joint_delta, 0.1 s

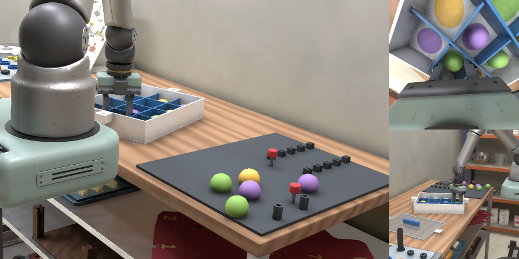R joints -45 44 -5 112 9 25 -31, 398 309 33, 0 0 -100, 90 -44 0, 48. Torso joints 589. Base. Camera -456 -892 499, 65 69 -31, 74 -66 8

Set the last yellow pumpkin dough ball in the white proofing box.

R495457493509492535506500 B500500500
